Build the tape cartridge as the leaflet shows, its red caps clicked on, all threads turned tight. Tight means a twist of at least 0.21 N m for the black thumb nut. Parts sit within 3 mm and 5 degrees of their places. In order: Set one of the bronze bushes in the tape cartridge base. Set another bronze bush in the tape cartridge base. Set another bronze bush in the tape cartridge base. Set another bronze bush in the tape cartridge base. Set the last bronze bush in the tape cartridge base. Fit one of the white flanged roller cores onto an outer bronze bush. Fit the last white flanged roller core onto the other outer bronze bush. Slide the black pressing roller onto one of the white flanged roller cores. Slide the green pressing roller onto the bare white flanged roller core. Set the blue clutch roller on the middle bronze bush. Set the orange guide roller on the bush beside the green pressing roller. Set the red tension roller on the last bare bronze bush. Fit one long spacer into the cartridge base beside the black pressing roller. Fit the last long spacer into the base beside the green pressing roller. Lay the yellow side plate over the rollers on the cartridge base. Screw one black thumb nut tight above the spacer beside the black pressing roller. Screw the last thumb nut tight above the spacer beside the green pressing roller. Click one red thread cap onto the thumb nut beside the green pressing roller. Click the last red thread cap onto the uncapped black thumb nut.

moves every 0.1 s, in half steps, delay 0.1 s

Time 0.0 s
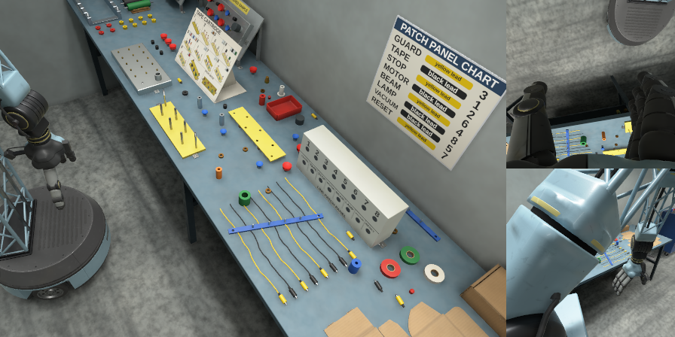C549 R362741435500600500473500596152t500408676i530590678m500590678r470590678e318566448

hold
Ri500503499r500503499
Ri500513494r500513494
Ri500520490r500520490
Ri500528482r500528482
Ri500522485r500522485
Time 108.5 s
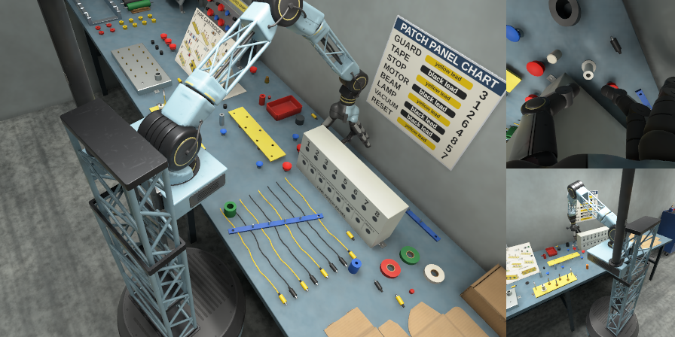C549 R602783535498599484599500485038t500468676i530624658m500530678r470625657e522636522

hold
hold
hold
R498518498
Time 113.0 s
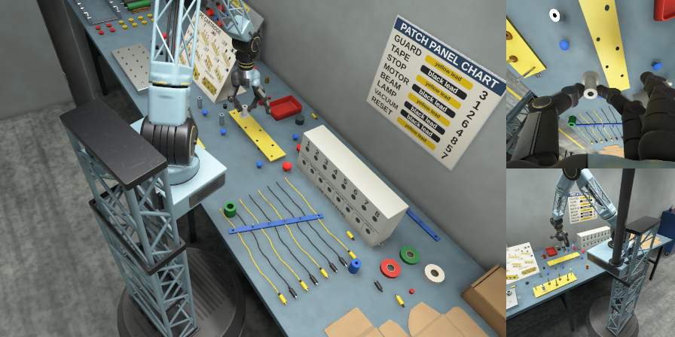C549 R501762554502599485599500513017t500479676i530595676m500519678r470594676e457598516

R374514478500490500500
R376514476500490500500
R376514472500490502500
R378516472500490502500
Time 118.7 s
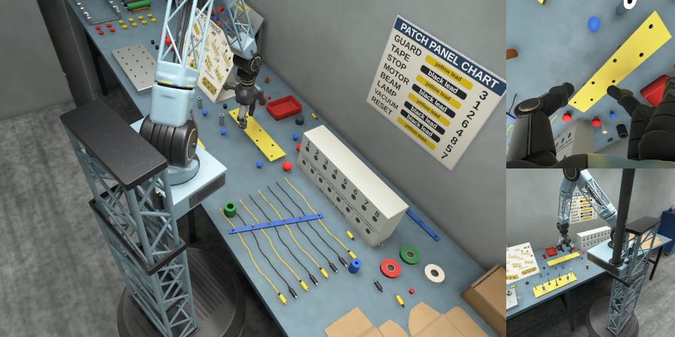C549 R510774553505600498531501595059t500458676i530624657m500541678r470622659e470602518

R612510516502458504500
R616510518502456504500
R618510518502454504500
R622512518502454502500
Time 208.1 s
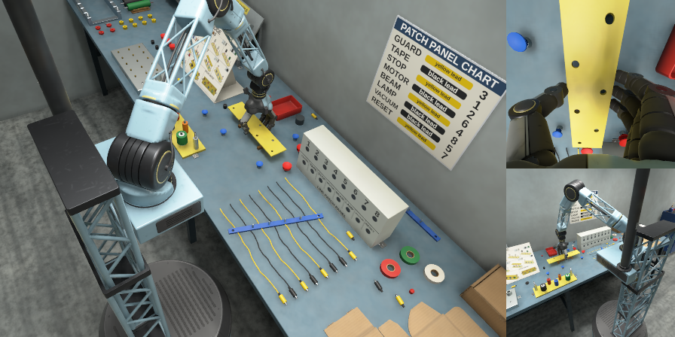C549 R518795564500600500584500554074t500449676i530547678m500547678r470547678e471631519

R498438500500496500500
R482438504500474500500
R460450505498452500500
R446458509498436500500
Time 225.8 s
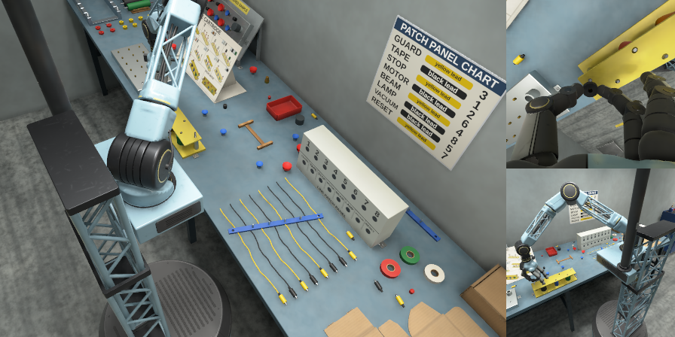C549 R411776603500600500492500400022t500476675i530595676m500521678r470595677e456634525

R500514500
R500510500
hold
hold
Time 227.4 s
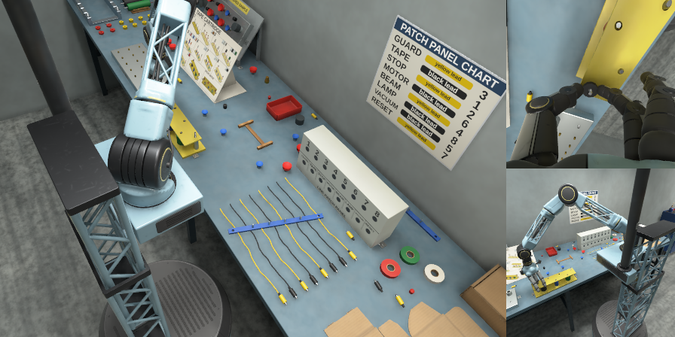C549 R411783603500600500441500419022t500475676i530595676m500521678r470595677e447635527

R498502500500606500500
R500502498500606500500
R500502498500608500500
R500502498498610500500
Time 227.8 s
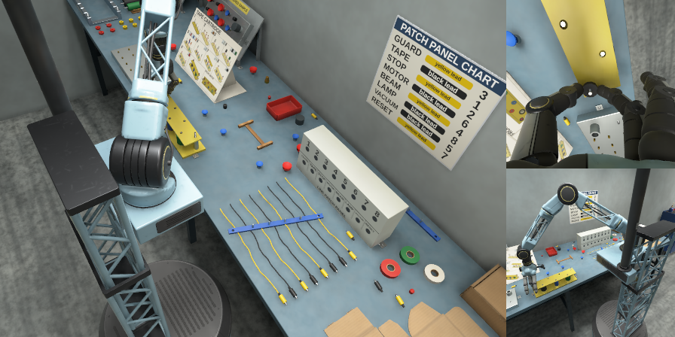C549 R411783603499600500402499481022t500475676i530595676m500521678r470595677e437632526

R500502498498610500500
R500502498498610500500
R500502498498610498500e436498493
R500502496498610498500
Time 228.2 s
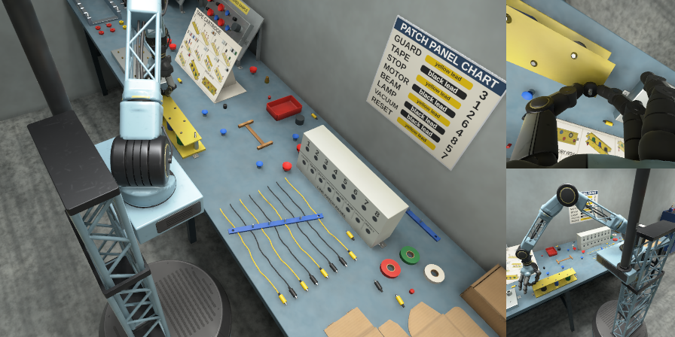C549 R411783603499600500422499563022t500475676i530595676m500521678r470595677e427631525

R500504496500610500500
R500504496500610500500
R500502496498610500500
R500504496498610500500e436512491
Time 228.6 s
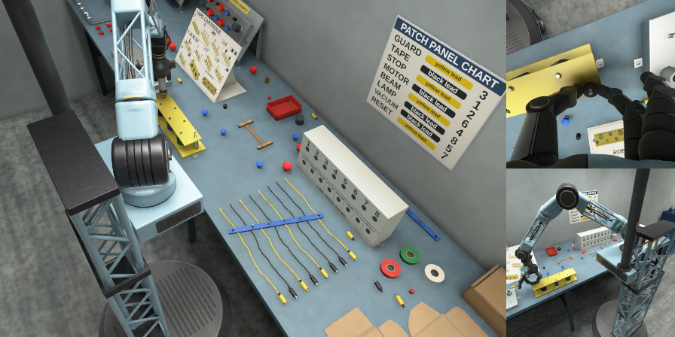C549 R411783603499600500480499598022t500476675i530595676m500521678r470595677e415631523

R500504496498610500500
R500502496498608498500
R500502496498606498500
R500504496500606500500
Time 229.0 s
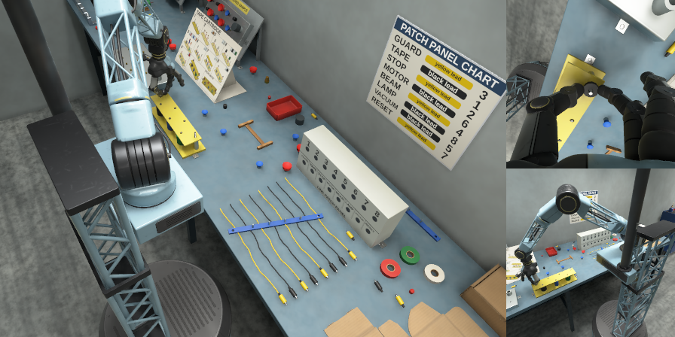C549 R411783603499600500554500584022t500476675i530595676m500522678r470595677e403633522

R498504496500606500500
R500502496498606500500
R498502496498604500500
R498504496498602500500e448524491
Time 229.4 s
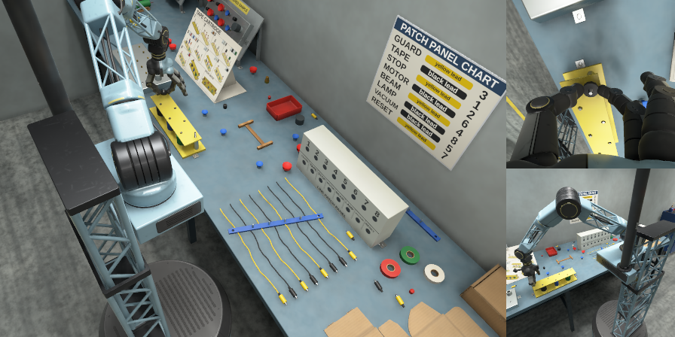C549 R411783603500600500599500515022t500476675i530595676m500522678r470595677e393636520

R498504496500600500500
R498504496500598500500
R498504496500598500500
R498502496498598500500
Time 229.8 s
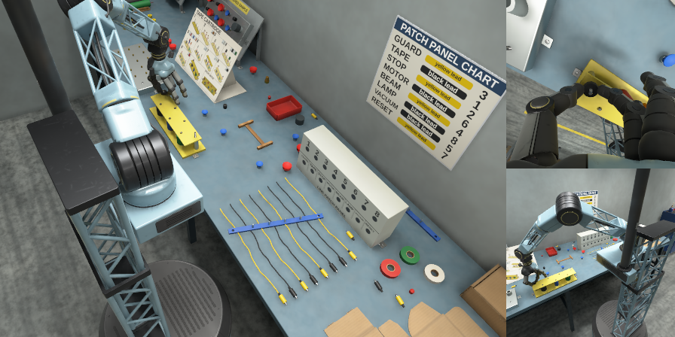C549 R411783603500600500585501447022t500476676i530595676m500522678r470595677e384640519

R498502496498596500500e456532491
R498504496500570500500
R498502496500532500500
hold
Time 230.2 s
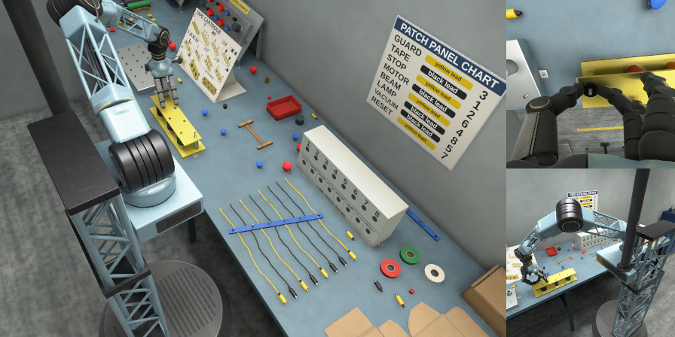C549 R411783603500600500537500407022t500476676i530595676m500521678r470595677e376645517

hold
Rt500508498m500486495
R498500496500494500500t500504499m500494498
R498498496500462500500t500500499m500500501
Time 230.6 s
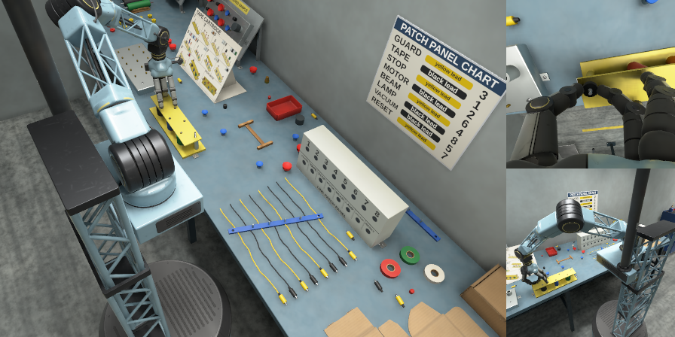C549 R412783603500600500535500406022t500475676i530595676m500521678r470595677e376646517

R498494498500426500500t500499500m500501500
R498492498500406500500m500501500
R500492498500404502500t500499500m500501500e538472505
R500494500500404502500m500501499
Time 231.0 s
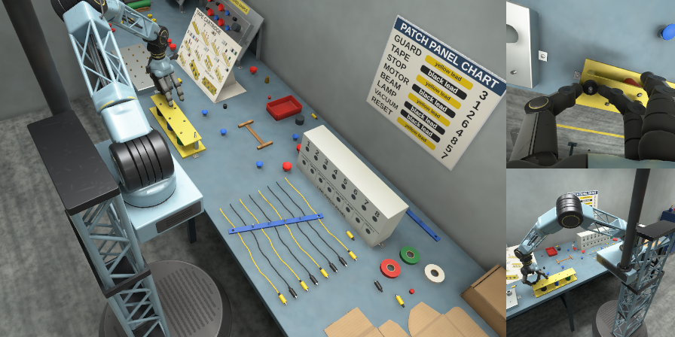C549 R411782603500600500577500436027t500473676i530595676m500523679r470595677e381641517

R500494502500402500500t500495500i500505497m500506499r500505497
R500496500500400500500i500516491m500507499r500517491
R500498498500400500500i500517491m500506500r500520488
R502498498500398502500i500521487m500502500r500516490
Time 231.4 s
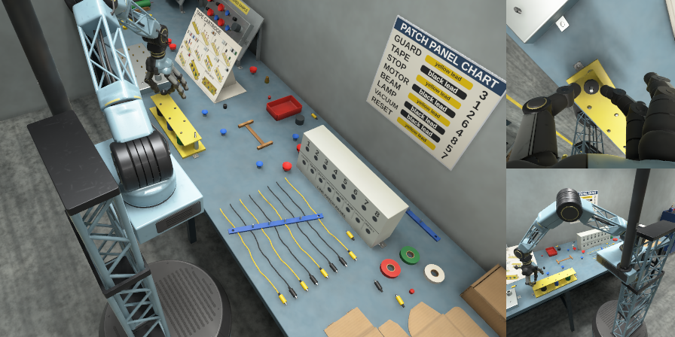C549 R411781603500600500600500501036t500470676i530603672m500529678r470604672e389636519

R502498500500398502500i500516489r500514489e546482509
R502498500500396500500i500511491r500511491
R500500500500396500500i500506495
R500500500500396502500i500502498r500505496
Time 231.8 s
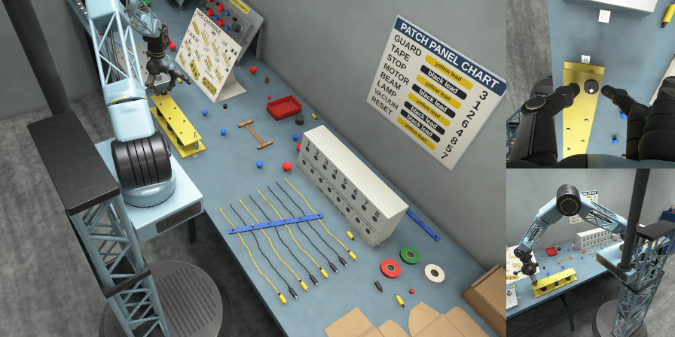C549 R411781603500600500573500569038t500468676i530622660m500530678r470621660e399633520

R502498500500394502500i500505496
R500496498502392500500
R498498498502392500500i500503497
R500500498500392500500
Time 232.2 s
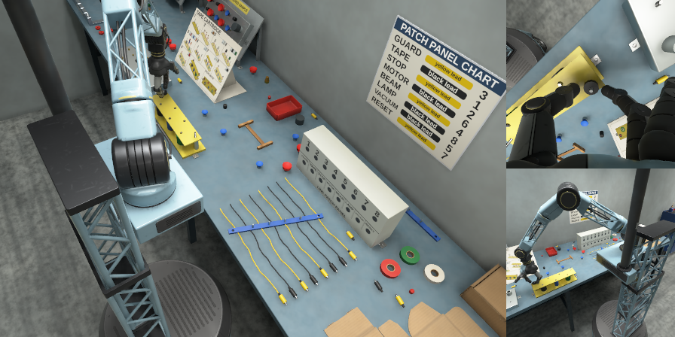C549 R411781603500600500504500600038t500468676i530625657m500530678r470625657e410630522

R502500500500392502500e552498509
R502498502500392502500
R500498500500394500500
R500498500500394500500
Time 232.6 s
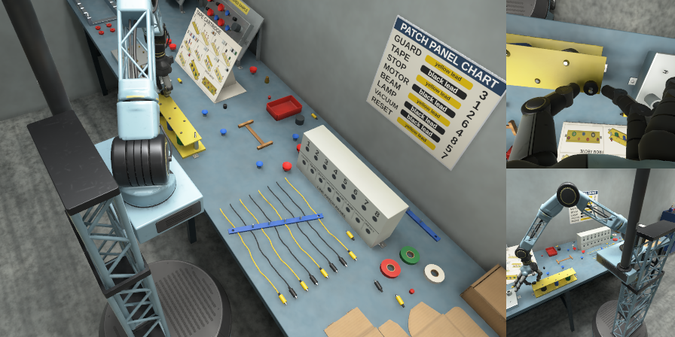C549 R411781603500600500433500574038t500468676i530625656m500530678r470625657e421629523

R500498500500392500500
R502498500500392500500
R502500498500392502500
R500500498500394502500
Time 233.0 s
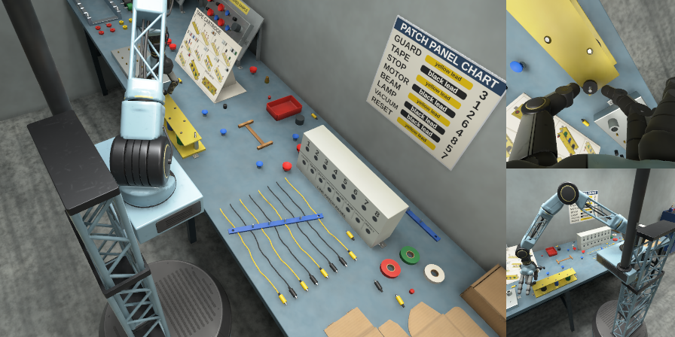C549 R411781603500600500400500505038t500468676i530625656m500530678r470625657e432630525

R500500500500396500500e548510505
R500500500502396500500
R500504500500396500500
R502506500500398500500t500503500m500498500
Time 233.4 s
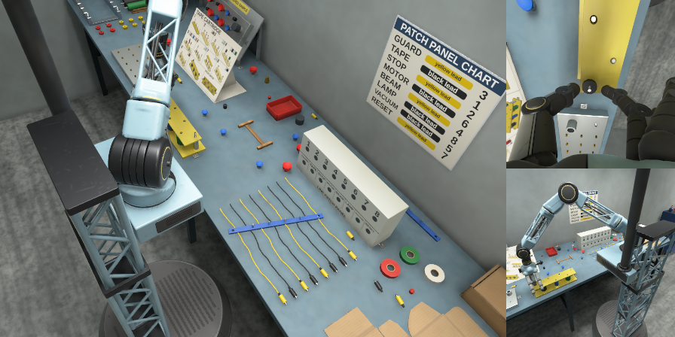C549 R411781603500600500424500435038t500468676i530625656m500530678r470625657e443632526

R502508500500400502500t500505500m500496500
R500506498500402502500t500505500m500496500e544522505
R500504498502430500500t500505500m500496500
R498502500502468500500t500505500m500496500
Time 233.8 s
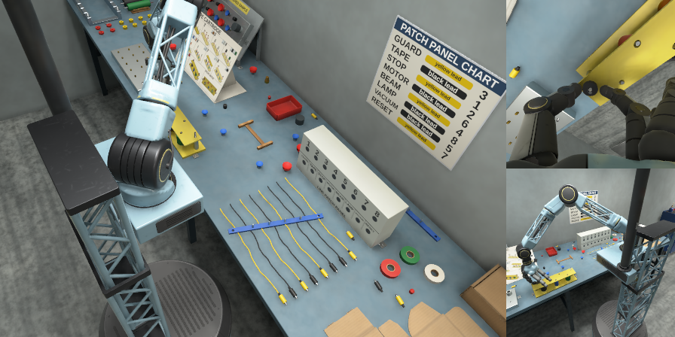C549 R411783603500600500485500401030t500472676i530625656m500526678r470625657e453637528

Rt500501500m500496500
Rm500496501
R500500498498530500500t500501499m500501500
R500500498498568500500t500506498i500498502m500495498r500498502
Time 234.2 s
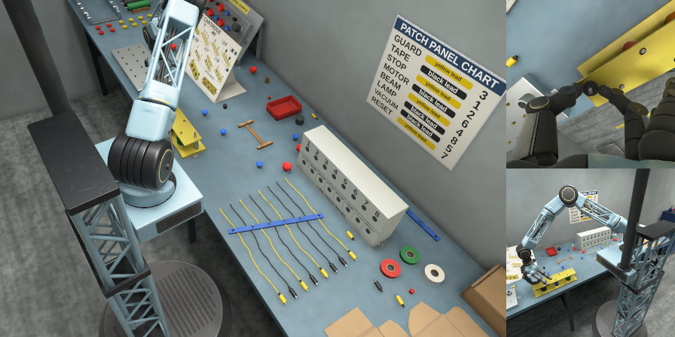C549 R411783603500600500490500400026t500474676i530625656m500523678r470625657e454638528

R500500500500594500500t500509497i500493506m500490496r500493506
R500500498500602500500t500511497m500486495
R500500498500604500500i500493506r500492506
R500500498500604500500i500492506m500488496r500492506
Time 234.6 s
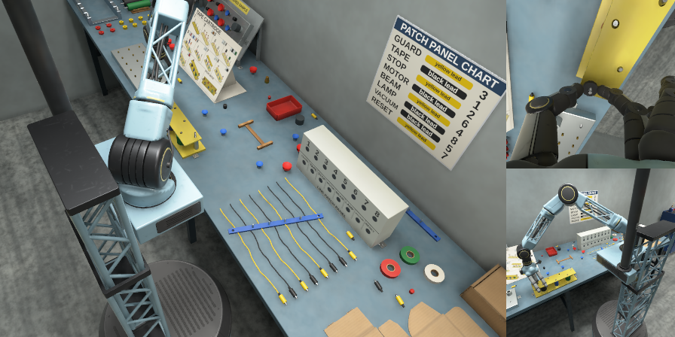C549 R411783603500600500431500428022t500476675i530619661m500521677r470619662e447635527

R500500498498604500500i500492506r500492506
R500500498498604500500i500492506r500492505
R500500498498606500500i500492505r500492505e440488493
R500500496500608500500i500492505r500492505
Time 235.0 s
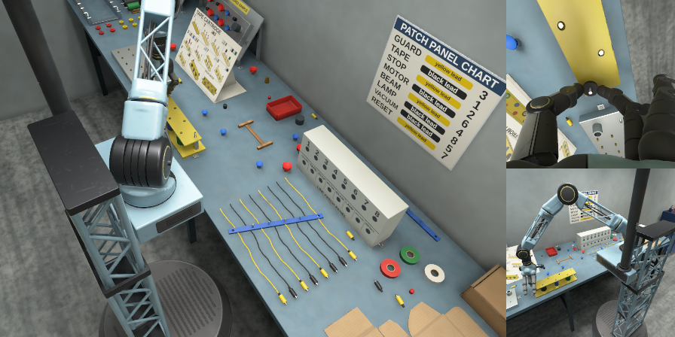C549 R411783603499600500401499485022t500476676i530612667m500521677r470611668e437632526

R498500496500608500500i500493504r500492505
R498500496498608500500i500493504r500492505
R498500498498608500500i500494503r500493504
R498502498498608500500
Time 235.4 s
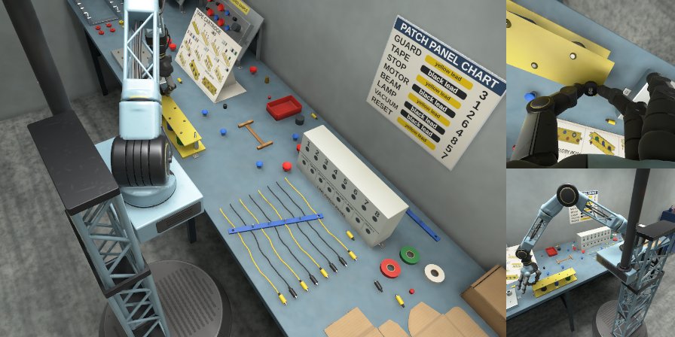C549 R411783603499600500425499567022t500477676i530602673m500522677r470600674e426630525

R498502496498608500500i500496502
R498502496498608500500i500496502
R498502498500608498500
R498502498500608498500e436508491
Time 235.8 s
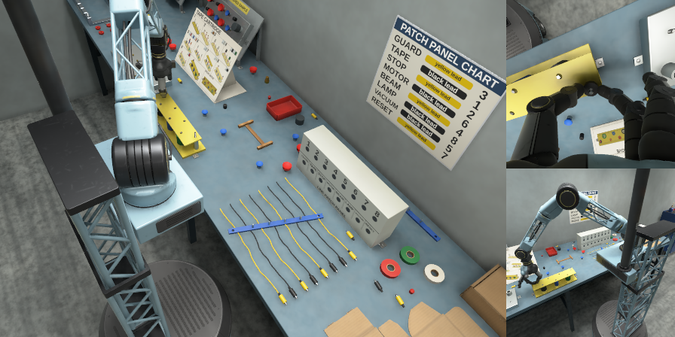C549 R411783603499600500484500599022t500477675i530598675m500522677r470597676e415630523

R498502498500608500500
R498502498498608500500
R498500498498606500500
R498502498500604500500e444516489
